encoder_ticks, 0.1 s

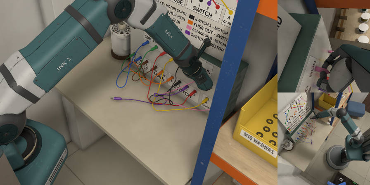R joints 37 53 88 8 107, 626 -392 978, 80 12 -59, -37 -68 -63, 0, tips 16 36 105, 19 57 109, 6 45 63. Torso joints 759. Base. Camera -256 -394 1717, 69 19 -70, 28 -96 1
2469,2649,3051,2135,3264,0,16,36,105,19,57,109,6,45,63,759,0,0,2048

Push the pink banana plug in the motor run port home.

2467,2650,3050,2135,3266,0,20,52,96,23,39,96,6,45,63,760,0,0,2048
